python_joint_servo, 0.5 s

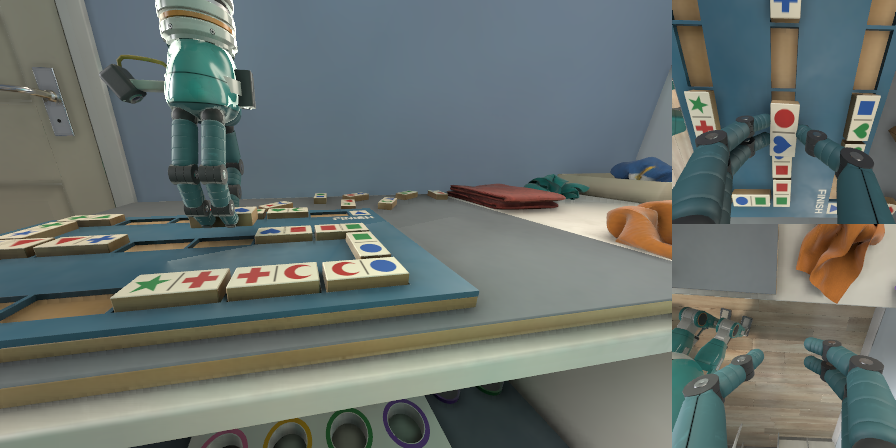R joints 126 120 -65 125 -60 107 -73, 335 -388 217, -1 0 -100, 37 -93 0, 44, tips 0 -31 146, 12 30 146, -12 30 147. L joints 135 74 -95 129 -77 77 93, 411 157 70, 0 1 -100, 97 23 1, 25, tips 0 21 145, 12 -21 146, -12 -21 146. Torso joints 320. Base. Head 6 17. Camera 180 10 126, 95 10 -30, 10 -100 0
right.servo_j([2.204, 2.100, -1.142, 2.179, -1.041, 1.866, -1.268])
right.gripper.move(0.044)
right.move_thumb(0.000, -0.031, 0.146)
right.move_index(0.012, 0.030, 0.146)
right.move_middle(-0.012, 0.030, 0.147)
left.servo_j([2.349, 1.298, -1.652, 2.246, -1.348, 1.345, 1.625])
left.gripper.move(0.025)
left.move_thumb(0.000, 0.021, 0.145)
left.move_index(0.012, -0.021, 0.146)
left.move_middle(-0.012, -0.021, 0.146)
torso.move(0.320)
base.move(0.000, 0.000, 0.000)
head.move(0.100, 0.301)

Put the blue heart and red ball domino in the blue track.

right.servo_j([2.204, 2.100, -1.142, 2.180, -1.041, 1.867, -1.266])
left.servo_j([2.339, 1.314, -1.659, 2.261, -1.357, 1.343, 1.653])
left.gripper.move(0.010)
left.move_thumb(0.000, 0.010, 0.141)
left.move_index(0.012, -0.013, 0.144)
left.move_middle(-0.012, -0.013, 0.144)
head.move(0.098, 0.301)
